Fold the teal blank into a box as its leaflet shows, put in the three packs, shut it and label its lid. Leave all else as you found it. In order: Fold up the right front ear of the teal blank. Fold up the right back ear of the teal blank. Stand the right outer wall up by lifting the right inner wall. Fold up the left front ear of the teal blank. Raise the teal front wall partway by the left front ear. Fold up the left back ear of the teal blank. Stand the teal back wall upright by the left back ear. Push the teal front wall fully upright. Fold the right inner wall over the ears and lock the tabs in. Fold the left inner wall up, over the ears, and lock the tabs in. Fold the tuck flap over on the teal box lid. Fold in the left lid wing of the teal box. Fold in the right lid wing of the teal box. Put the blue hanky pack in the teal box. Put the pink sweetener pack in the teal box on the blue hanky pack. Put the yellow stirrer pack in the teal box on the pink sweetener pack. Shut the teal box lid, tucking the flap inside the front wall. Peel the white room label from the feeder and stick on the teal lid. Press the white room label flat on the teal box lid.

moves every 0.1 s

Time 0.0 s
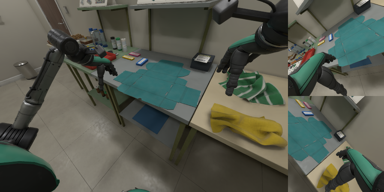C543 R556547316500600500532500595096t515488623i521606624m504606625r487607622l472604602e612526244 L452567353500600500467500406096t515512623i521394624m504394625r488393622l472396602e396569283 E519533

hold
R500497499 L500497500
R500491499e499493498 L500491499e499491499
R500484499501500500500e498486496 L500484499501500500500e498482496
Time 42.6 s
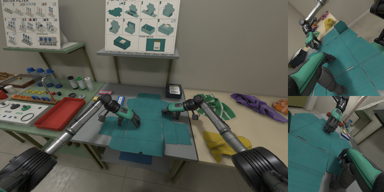C539 R539639362481598507406480529029t515516607i516577608m506543575r490541566l479539560e577584275 L474635346503600501400503506096t517509623i521394624m504393625r488393622l472396602e414588275 E504538

R493499500500501501500
R495494500t502501500
R495490500 Lt501498500
R493488501t502502499 Lm500510502
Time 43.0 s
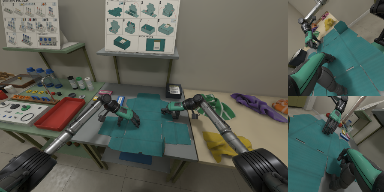C539 R538636362480598507407479529031t515515608i516577608m506543575r490541566l479539560e578585274 L474635346503600501400503506096t518509623i521394624m505395625r488393622l472396602e414588275 E504538

R490487501
R488486501t502503499
R484485502t501503499 Lm500507502
R483485503t499500500 Lt499498500m499506502
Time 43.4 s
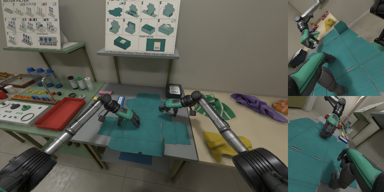C539 R533630363480598507407479529028t517518606i516577608m506543575r490541566l479539560e578584274 L474635346503600501400503506096t518509623i521394624m505396625r487393622l472396602e414588275 E504538

R479487503
R477490504 Lm499505502
R475494505
R473499505 Lm500505502
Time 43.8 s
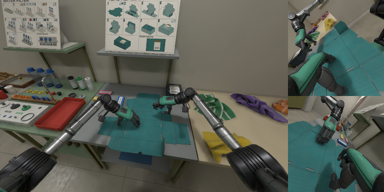C539 R523626364480598507407479529029t516517607i516577608m506543575r490541566l479539560e575584276 L474635346503600501400503506096t518508622i521394624m504396625r488393622l472396602e414588275 E504538

R473506504 Lt499499501m500504502
R475512504
R479518504 Lt498499500m499503502
R482521504 Lt498499500
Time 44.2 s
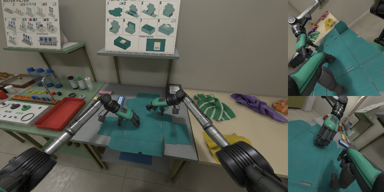C539 R512632365480598507407479529029t516517607i516577608m506543575r490541566l479539560e568584279 L473635346503600501400503506096t518508623i521394624m504396626r488393622l472396602e414588275 E504538

R488522503 Lm499502502
R493520502 Lt498499500
R497513502
R500502502 Lm499501501
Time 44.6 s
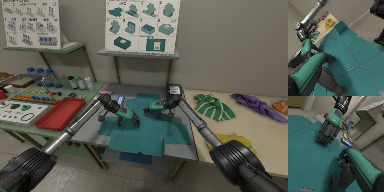C539 R510638366480598507407479529029t516517607i516577608m506543575r490541566l479539560e563584280 L473635346503600501400503506096t517508623i521394624m504396626r488393622l472396602e414588275 E504538

R504481501 Lt498499500
R508461499
R512452498 Lt497499500m499500501
R517455495499499500500
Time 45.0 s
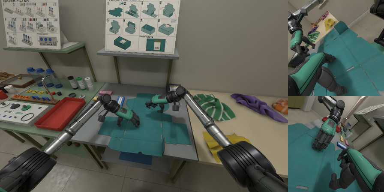C539 R514622365480598507407479529029t516517607i516577608m506543575r490541566l479539560e569584279 L473635346503600501400503506096t517508623i521394624m504395626r488393622l472396602e414588275 E504538

R528471487499496500500
R538488479499494500500 Lm499500501
R544499475499493500500r500499500 Lm499500501
R544502474499492500500 Lm499499501
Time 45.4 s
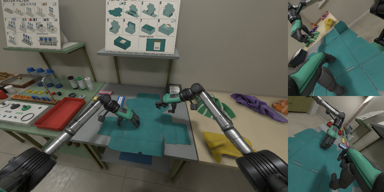C539 R530616355480598506405479522029t516517607i516577608m506543575r490540566l479539560e580584273 L473635346503600501400503506096t516508623i521394624m504395626r488393622l472396602e414588275 E504538

R544505473499492500500
R543508473499493500500 Lt497499500
R542514474499495500500e525500476
R540522475499497501500e522501474 Lm499498500
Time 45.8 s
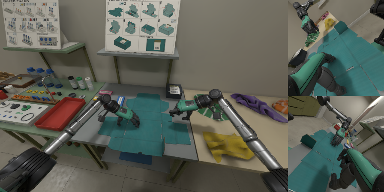C539 R548620343480598504403479513029t516517607i516577608m506543575r490540566l479539560e592585263 L473635346503600501400503506096t516507623i521394624m504395626r488393622l472396602e414588275 E504538

R535530478
R529536481
R520538488 Lm499498501
R511536494
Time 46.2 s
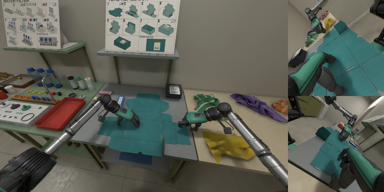C539 R558635336479598503403478513029t516517607i516577608m506543575r490540566l479539560e596587254 L473635346502600501400502506096t515507623i521394624m504395625r488393622l472396602e414588275 E504538

R504526499
R501515501500500499500 Lm499497501
hold
hold
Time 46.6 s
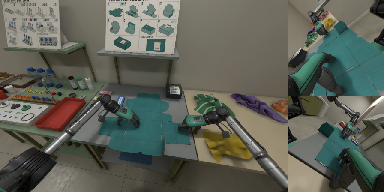C539 R559639336480598504403479513028t516517606i516577608m506543575r490540566l479539560e595589254 L473635346503600501400502506096t515507623i521394624m503394625r488393622l472396602e414588276 E504538

R500505501 Lt499500500m500497501
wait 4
Rt500498501
Lt500500501
Lm500496500
hold
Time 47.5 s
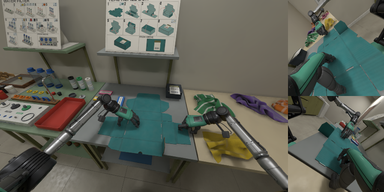C539 R559639336480598504403480513028t516517607i516577608m506543575r490540566l479539560e595588254 L473635346502600502400502506096t515507624i521394624m504394626r488393622l472396602e414588276 E504538

hold
hold
R500482501
R499458501t499498500 Lt500501499
R498445504
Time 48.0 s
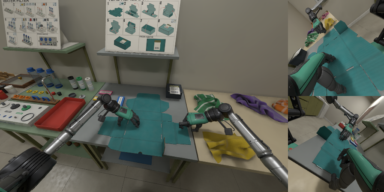C539 R559631335480598503403480513029t516516607i516577608m506543575r490540566l479539560e597587253 L473635346502600501400502506096t516507624i521394624m505394625r488393622l472396602e414588275 E504538

R495449508t500501500
R486470524499504501500t500501500 Lm499496500
R476492540499508501500 Lm499496500
R471506548500509500500
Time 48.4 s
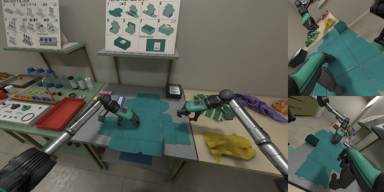C539 R553617345479598504404479518029t516517607i516577608m506543575r490540566l479539560e595584261 L473635346502600501400502506096t516507623i521394624m504394625r488393622l472396602e414588275 E504538

R471513547500509500500 Lm499495500
R473526538500507500500
R477539527501505500500 Lm498495500
R485545515
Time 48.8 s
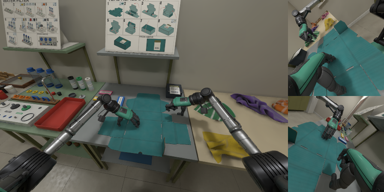C539 R542627360479598505406479528029t516517607i516577608m506543575r490540566l479539560e583583273 L473635346502600501400502506096t516507623i521394624m504394625r488393622l472396602e414588275 E504538

R493543507
R498531503
R500517502
R500507502
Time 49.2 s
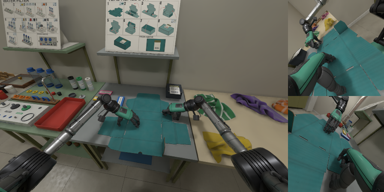C539 R540639362480598507406479528028t516517607i516577608m506543575r490540566l479539560e577584275 L473635346502600501400502506096t516507623i521394624m504394625r488393622l472396602e414588275 E504538

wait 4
Lt501500500
hold
Lm499495500
hold
Rt500499500
hold
hold
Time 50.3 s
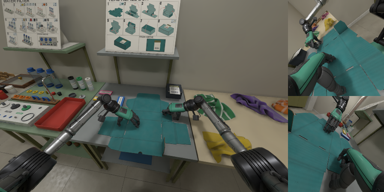C539 R540639362480598507406479528028t516517607i516577608m506543575r490540566l479539560e577584275 L473635346502600501400502506096t515507623i521394624m504394625r488393622l472396602e414588276 E504538

R496503500
R493503501 Lm499495500
R492503501
R493502501
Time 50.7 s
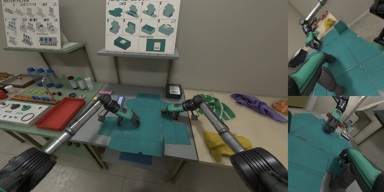C539 R538639362480598507406479528029t516516607i516577608m506543575r490540566l479539560e577585275 L473635346502600501400502506096t516507623i521394624m504394625r488393622l472396602e414588275 E504538

R494499501
R494494501t501502499
R493490501 Lm499494500
R492488501
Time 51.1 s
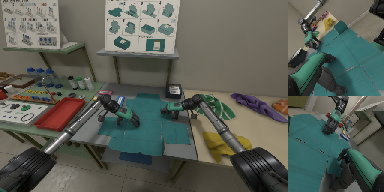C539 R537637362480598507406479528031t515514608i516577608m506543575r490540566l479539560e577585275 L473635346502600501400502506096t516508623i521394624m504394625r488393622l472396602e414588275 E504538

R490488501t502504498
R487487501
R482486502t502505498
R478486502t503504498
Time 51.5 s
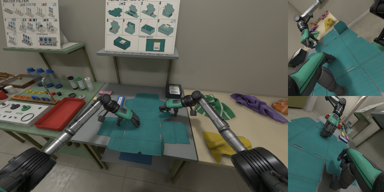C539 R534631363480598507406479528029t515516607i516577608m506543575r490540566l479539560e577584275 L473635346502600501400502506096t517509622i521394624m504391625r488393622l472396602e414588275 E504538

R473489502 Lm499497501
R470494502499500500500 Lm499498501
R468501503 Lm499499501
R468509503t503498501 Lm500499501
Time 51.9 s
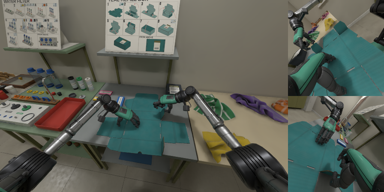C539 R523624365481598508406479528023t516522604i516577608m506543575r490540566l479539560e574583278 L473635346503600502400502506096t516508622i521394624m503391625r488393622l472396602e414588276 E504538

R470517503t503496502
R474524503t502493503 Lm501501501
R478522504t501494502
R482520503t499496501 Lm500502501
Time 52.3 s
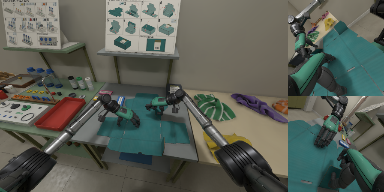C539 R512631365480598506406479528028t518517607i516577608m506543575r490540566l479539560e566584279 L473635346502600501400502506096t517508623i521394624m504391625r488393622l472396602e414588275 E504538

R488521502t499498500 Lt498499501m499502501
R493519502 Lm499503501
R497513502t499500500
R500503502 Lm500503501
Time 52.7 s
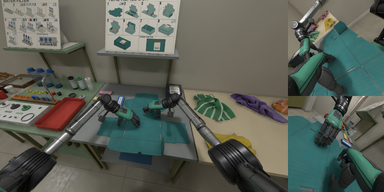C539 R508637366480598507406479529030t518516607i516577608m506543575r490540566l479539560e562584280 L473635346502600501400502506096t517509623i521394624m503392625r488393622l472396602e414588276 E504538

R503485501t498500500 Lt498498500
R507464500e519498499 Lm501503501
R513452498
R518455494t500501500 Lm500504501
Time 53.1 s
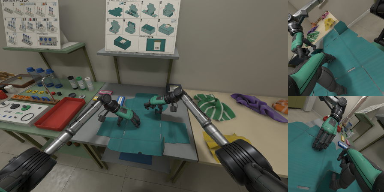C539 R511625365481598507406479529030t516516607i516577608m506543575r490540566l479539560e569583279 L473635346502600501400502506096t517509623i521394624m504392625r488393622l472396602e414588275 E504538

R528471487499497501500 Lt497498500m500505502
R537488479499493500500
R543498475499492500500
R544502474499492500500 Lt497498500m500506502
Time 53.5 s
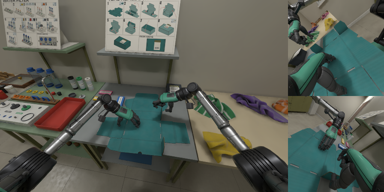C539 R526616357480598505405479522029t516517607i516577608m506543575r490540566l479539560e580584274 L473635346502600501400502506096t517509623i521394624m504392625r488393622l472396602e414588275 E504538

R545504473499493500500
R544507474499493500500 Lt497498500m500507502
R542514474499495501500
R539522475500497501500
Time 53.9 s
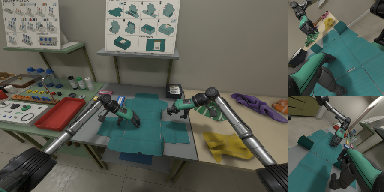C539 R544619345479598503403479513029t516517607i516577608m506543575r490540566l479539560e591585264 L473635346502600501400502506096t516509623i521394624m504392625r488393622l472396602e414588275 E504538

R535530478 Lt497498500m500507502
R529535481 Lm500508502
R520537488
R511536494
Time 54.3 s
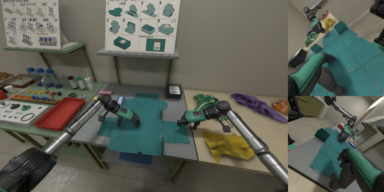C539 R557633337479598504403478512029t516517607i516577608m506543575r490540566l479539560e595588254 L473635346502600501400502506096t515509622i521394624m504392625r488393622l472396602e414588275 E504538

R503526499
R500515501 Lm501508503
hold
Lm501509503
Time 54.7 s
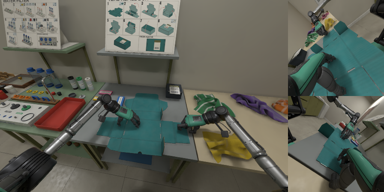C539 R558639336479598504403479512028t516517607i516577608m506543575r490540566l479539560e594589254 L474635346503600501400503506096t514508622i521394624m504393625r487393622l472396602e414588275 E504538

R499505501 Lm501509502
Lt499498501
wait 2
Lm501509502
Rt499499500 Lt500498500
hold
Rt499498500
hold
Lt501498501m501509501
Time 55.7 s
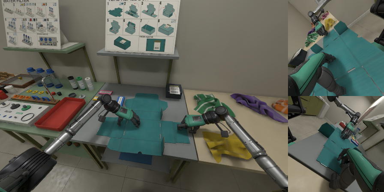C539 R558639336480598504403479512028t516517606i516577608m506543575r490540566l479539560e594589254 L474635346503600502400503506096t515509622i521394624m504393625r488393622l472396602e414588275 E504538

hold
hold
Lm501509502
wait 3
Lt502499500m501510502
Rt500498501
hold
hold
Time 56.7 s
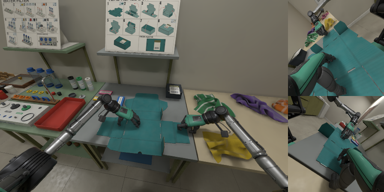C539 R558639336480598504403479512028t516517607i516577608m506543575r490540566l479539560e594589254 L474635346503600502400502506096t515509623i521394624m504393625r488393622l472396602e414588276 E504538

hold
Rt499498500
hold
hold
Lt502498501
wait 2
R495505500499498497500 L497511499m501511503
R490504500498497493500 L497513499t503499500
R489504501498498492500t499498500 L496513499
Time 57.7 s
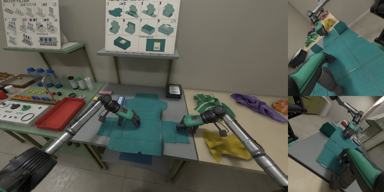C539 R556639336485599502402485510030t515516607i516577608m506543575r490540566l479539560e594588255 L474635346503600502400503506096t516510623i521394624m505394625r488393622l472396602e414588276 E504538

R491504502499499493500t500499500
R494504502499500496500
R495503501499500498500 Lm500510502
R496499501499500499500t501500500
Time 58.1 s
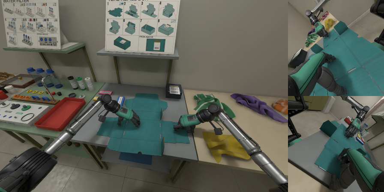C539 R555640336492600501401492510030t515515607i516577608m506543575r490540566l479539560e594588256 L474635346503600502400503506096t516510623i521394624m505394625r488393622l472396602e414588276 E504538

R497495501t501501500
R498492501500500504500t501502499 Lt501497501m499509502
R499491501501500507500
R499493501500500506500t501503499
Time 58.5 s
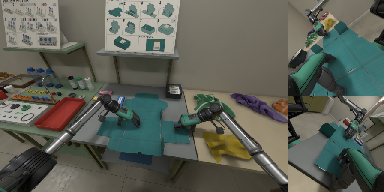C539 R554638336490599502401490510031t515515608i516577608m506543575r490540566l479539560e594588255 L474635346503600502400503506096t516510623i521394624m505394625r488393622l472396602e414588275 E504538

R499496501t501503499 Lm499508502
R500498501t501503499
R502499501
R504500501500500501500t501502499
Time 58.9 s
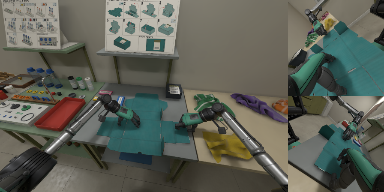C539 R555636335486599501401486510028t517518606i516577608m506543575r490540566l479539560e595588255 L474635346503600502400503506096t516510623i521394624m504394625r488393622l472396602e414588276 E504538

R507501501500500502500t500499500
R506507501500500504500
R503512501501500505500 Lm499508503
R497509502500500504500
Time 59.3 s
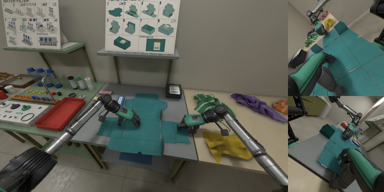C539 R557639335481598502402480510028t517517606i516577608m506543575r490540566l479539560e594588255 L474635346503600502400503506096t516509623i521394624m504394625r488393622l472396602e414588276 E504538

R493504502500500502500
R491501502500500501500t499500500
R492500502500500502500 Lm499508502
R494495503500500507500
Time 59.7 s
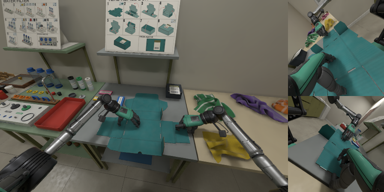C539 R555639336478598503403478510029t516516607i516577608m506543575r490540566l479539560e593589255 L474635346503600502400503506096t516509623i521394624m504394626r488393622l472396602e414588276 E504538

R495490502501500513500
R495486502502500516500 Lm499507502
R494483502502499518500
R492480502502499518500 Lm499506502
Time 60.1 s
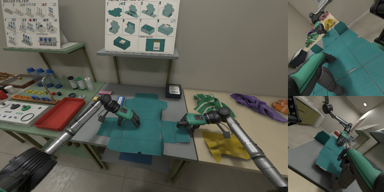C539 R553633336458591505410458509030t516515607i516577608m506543575r490540566l479539560e591590254 L473635346503600502400503506096t516510623i521394624m504395625r488393622l472396602e414588276 E504538

R491478503501499517500t500503499
R488477503501500514500 Lt502497501
R484475503501500511500
R479473503500499507500e499501499 Lm499505502
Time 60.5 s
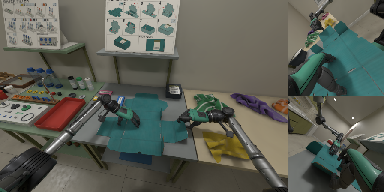C539 R549622336441580507420440508028t516517606i516577608m506543575r490540566l479539560e590592254 L474635346503600502400503506096t516510623i521394624m504394625r488393622l472396602e414588276 E504538

R477474503t499501500 Lt502498500
R484484503
R494495502
Lt503498501
